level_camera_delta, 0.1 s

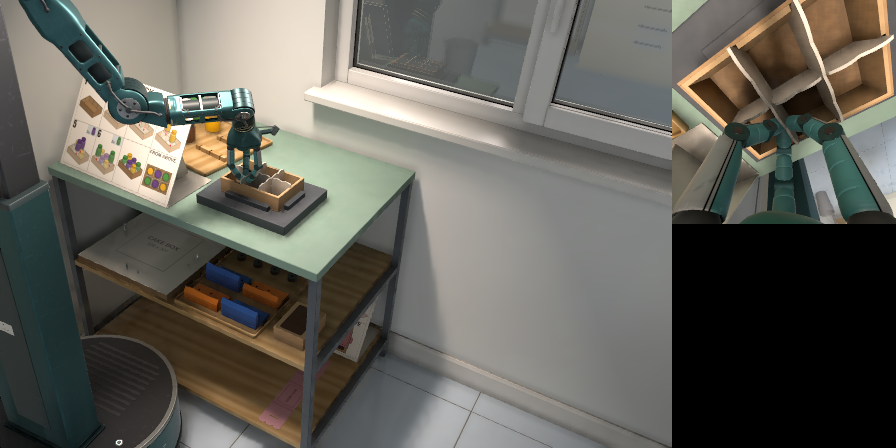R -191 908 1552, 2 100 -7, 1 -7 -100, 0, tips 0 -7 151, 9 5 153, -6 3 151. Base. Camera 1795, 4 56 83, 100 -6 0

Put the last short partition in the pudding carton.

R500503500500500500503t500512493i480489487m517490487 B500500500
